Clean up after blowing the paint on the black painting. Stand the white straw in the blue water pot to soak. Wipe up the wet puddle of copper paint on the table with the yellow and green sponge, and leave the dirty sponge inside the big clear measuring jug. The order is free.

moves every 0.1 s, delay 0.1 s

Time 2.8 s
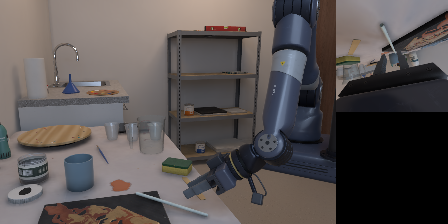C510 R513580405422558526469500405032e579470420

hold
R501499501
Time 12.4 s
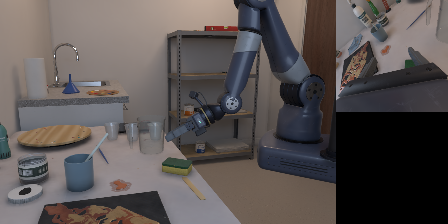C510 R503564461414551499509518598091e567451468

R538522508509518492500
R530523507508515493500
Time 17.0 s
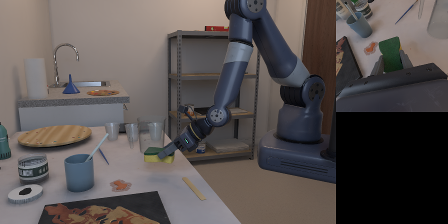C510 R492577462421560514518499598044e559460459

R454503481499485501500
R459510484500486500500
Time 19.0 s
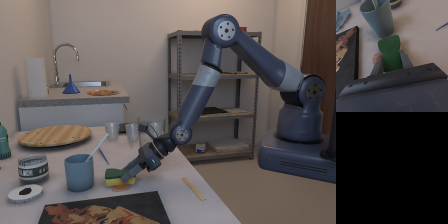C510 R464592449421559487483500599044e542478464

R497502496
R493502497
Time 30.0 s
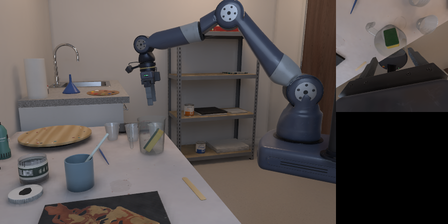C510 R485544518512599499507500600088e556461497

R501499501
hold
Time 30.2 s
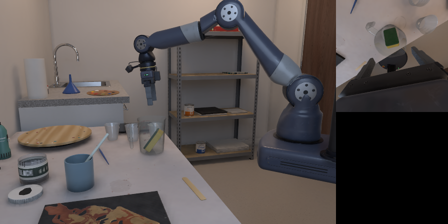C510 R485543518512599499507500600110e556460497

hold
hold
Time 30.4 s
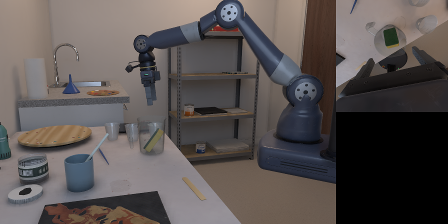C510 R485543519512599499507500600110e556461497

hold
hold
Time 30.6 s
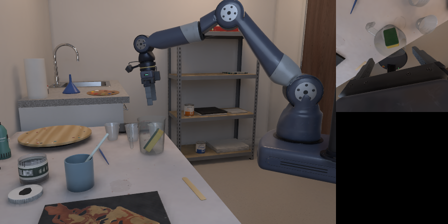C510 R485543519512599499507500600110e556461497

hold
hold
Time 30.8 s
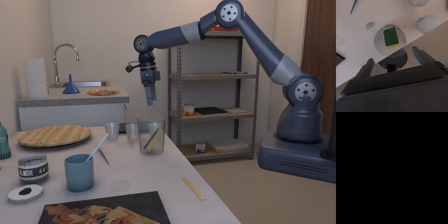C510 R485543519512599499507500600110e556461497

hold
hold
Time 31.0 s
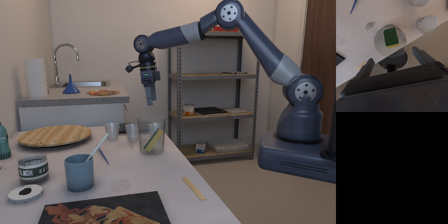C510 R485543519512599499507500600110e556461497

hold
hold
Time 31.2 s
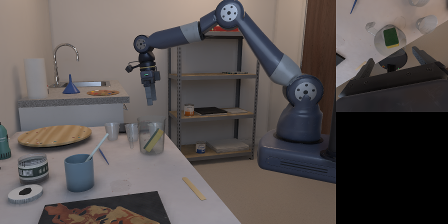C510 R485543519513599499507500600110e556461497

hold
hold
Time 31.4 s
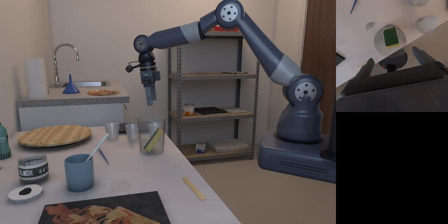C510 R485543519512599499507500600110e556461497

hold
hold
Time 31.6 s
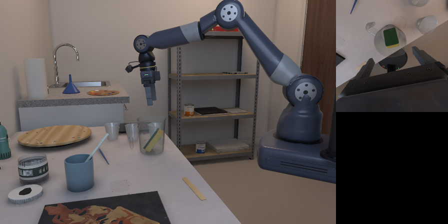C510 R485543519512599499507500600110e556461497

done
